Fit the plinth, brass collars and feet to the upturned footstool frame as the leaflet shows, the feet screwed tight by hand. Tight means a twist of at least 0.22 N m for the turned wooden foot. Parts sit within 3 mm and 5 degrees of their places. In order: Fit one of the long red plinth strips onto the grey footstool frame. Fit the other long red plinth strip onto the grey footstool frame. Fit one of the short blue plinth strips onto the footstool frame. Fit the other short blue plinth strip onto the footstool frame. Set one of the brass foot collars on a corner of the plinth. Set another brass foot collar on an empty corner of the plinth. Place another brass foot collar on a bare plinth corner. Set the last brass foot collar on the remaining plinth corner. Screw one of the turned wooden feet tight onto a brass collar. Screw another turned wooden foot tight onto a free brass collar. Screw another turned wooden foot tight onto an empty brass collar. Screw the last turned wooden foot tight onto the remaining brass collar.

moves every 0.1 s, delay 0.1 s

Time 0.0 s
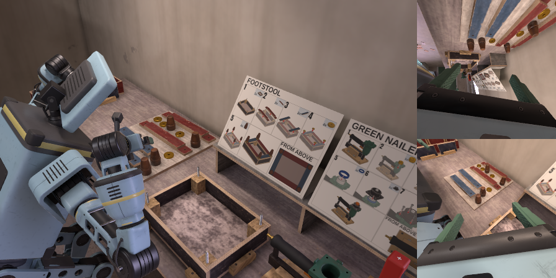C533 R439655480508556582595472510110e450689396 L380661579575560472553470579110e297680634

hold
R500498500 L500498500
R499493499e500494500 L499493500e504496500
R499486499e500487500 L499486499e505491499
R499480500e499481500 L500480499e505485498
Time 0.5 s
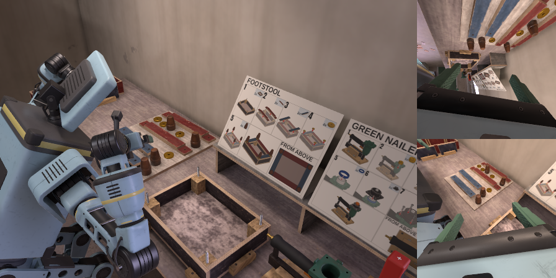C533 R439651480508556582595472510110e450686396 L379658579575560472553470579110e299678634

R500476500e498476498 L500476500e506481498
R500472500e497472496 L500472500e507478499
R500473500500500499500e497472497 L500473500e506478499
R500475500e498475498 L500475500e503479498
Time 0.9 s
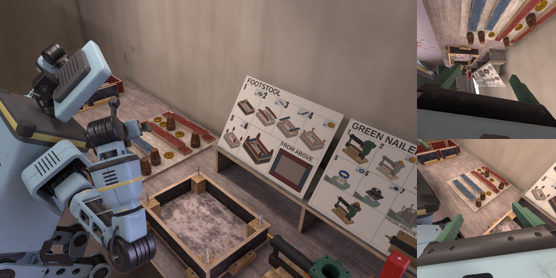C533 R439640479509556582595471510110e449674395 L379646579575560472553470579110e301669633

R500477500e498478498 L500477500e501480498
R500477500e498478498 L500478500e501480498
R500476500e498477498 L500477500501500499500e501479498
R500476500e498477498 L500476500e501479498
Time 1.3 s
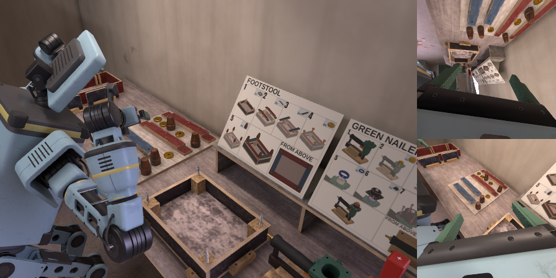C533 R439630479509556582595471510110e448663394 L379636579576559472553469579110e302660632

R500478500e498478499 L500478500500500500500e501479498
R500478500e498478498 L500478500e501479498
R500479501e498479499 L501480500e500481498
R500481501e499482500 L501482500e499482497
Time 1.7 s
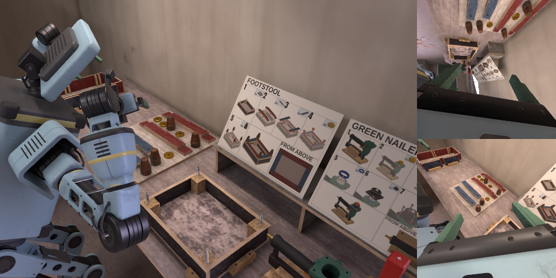C533 R439620479509556582595471510110e447653393 L379626579576559472553469579110e302651631

R501486501500500501500e500488502 L500486501e496485497
Re501494502 L500493501e496492497
R501499501 L501499501499500501500e500498499
Le502500500
